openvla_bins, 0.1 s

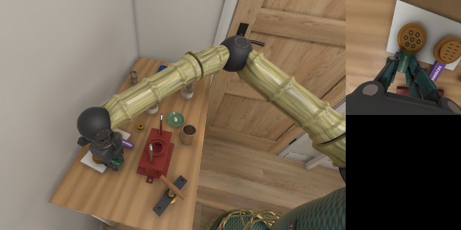R -211 166 614, -7 62 78, 41 -69 59, 24. Camera 628, 7 -62 -78

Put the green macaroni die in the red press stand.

129 125 125 128 128 128 0
